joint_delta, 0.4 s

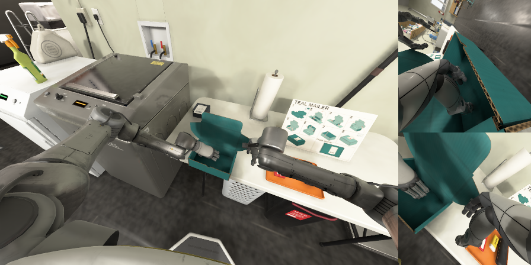R joints 41 49 -60 128 32 -92 75, 543 -167 908, -16 -5 -99, 99 2 -16, 59, tips 12 13 134, 25 88 135, 6 89 135, -11 89 131. L joints 64 42 -108 92 24 -1 10, 604 46 761, 40 -13 -91, 17 98 -6, 59, tips 13 -14 134, 24 -90 135, 7 -88 135, -11 -89 131. Torso joints 768. Base. Head 11 46. Camera 132 15 1468, 68 13 -72, 19 -98 0

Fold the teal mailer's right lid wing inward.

R491506579472623475565501t500499500i500500500r500500500 L492494500489501499499498t500498500i501501501m500500500r500500500 B500500500
